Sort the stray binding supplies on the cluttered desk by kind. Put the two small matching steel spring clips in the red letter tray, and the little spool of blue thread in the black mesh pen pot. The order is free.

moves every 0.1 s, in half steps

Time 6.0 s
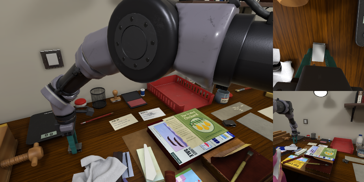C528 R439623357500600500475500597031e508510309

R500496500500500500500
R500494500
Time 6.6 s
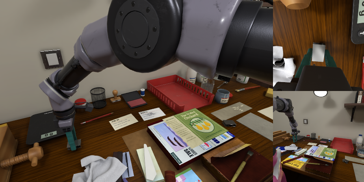C528 R439617357500600500475500597031e508505309

R500454498
R502466498
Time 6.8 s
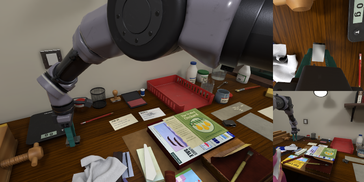C528 R439614357500600500475500597031e509501309

R502482498
hold
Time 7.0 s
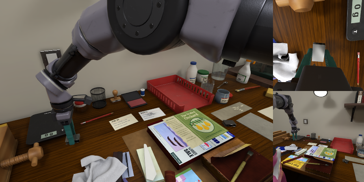C528 R439611357500600500475500597031e509500309

R500494498
hold
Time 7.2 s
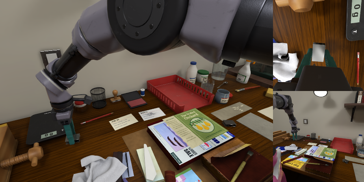C528 R439611357500600500475500597031e509500309

hold
hold
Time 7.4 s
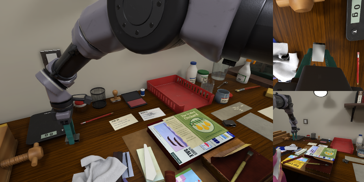C528 R439611357500600500475500597031e509500309

R521480510
R543462525
